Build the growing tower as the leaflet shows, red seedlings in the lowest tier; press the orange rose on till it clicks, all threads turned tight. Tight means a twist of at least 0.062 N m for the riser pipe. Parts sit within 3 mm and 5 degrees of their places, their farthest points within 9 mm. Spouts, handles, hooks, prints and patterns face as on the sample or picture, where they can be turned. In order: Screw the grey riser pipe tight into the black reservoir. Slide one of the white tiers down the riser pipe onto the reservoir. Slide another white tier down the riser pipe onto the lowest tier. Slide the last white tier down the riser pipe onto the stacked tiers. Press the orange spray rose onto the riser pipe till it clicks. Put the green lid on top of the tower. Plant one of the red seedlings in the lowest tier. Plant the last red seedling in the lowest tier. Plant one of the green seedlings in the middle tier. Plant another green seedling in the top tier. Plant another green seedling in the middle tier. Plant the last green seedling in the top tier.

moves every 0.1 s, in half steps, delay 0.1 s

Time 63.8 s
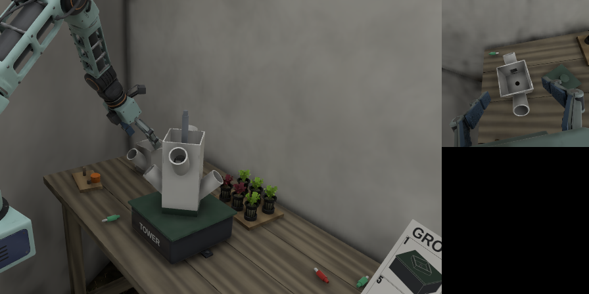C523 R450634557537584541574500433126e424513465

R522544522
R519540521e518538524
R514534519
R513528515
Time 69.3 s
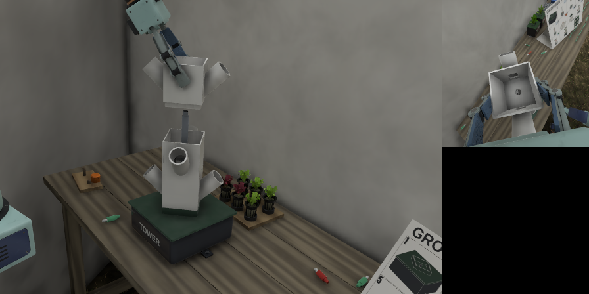C523 R487555476555583497492502400089e394481408

R500528487
R500530500
R499528503
R498514501
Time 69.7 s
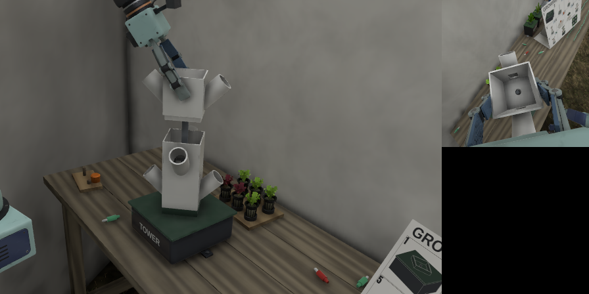C523 R487562473555583497492501400089e395481409

hold
hold
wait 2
R499498498
R499506498
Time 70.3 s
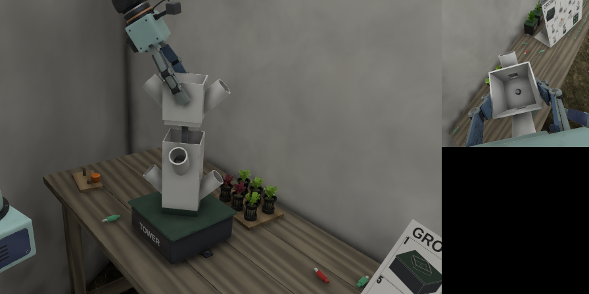C523 R487563473555583496492501400089e395481409

R499518498
R500526500
R497528499
R497520499
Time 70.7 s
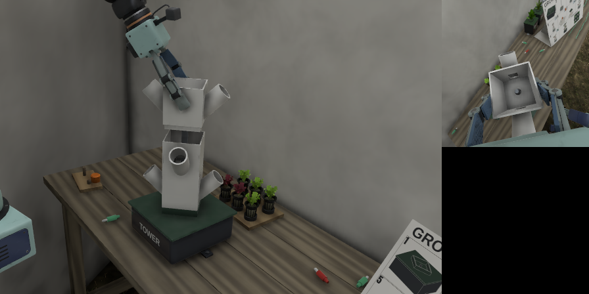C523 R487568473555583496492501400089e396481410

hold
hold
hold
hold
R499498498
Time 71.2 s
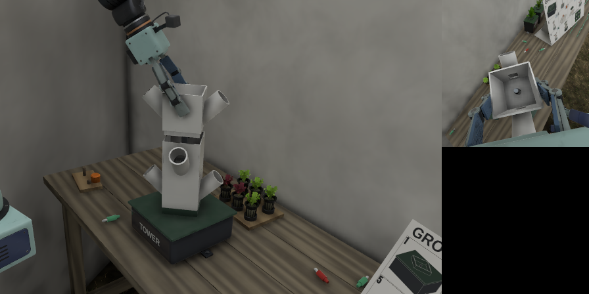C523 R487570473555583497492501400089e397481410

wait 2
R500510500
R500520500
R500524500
R498520501
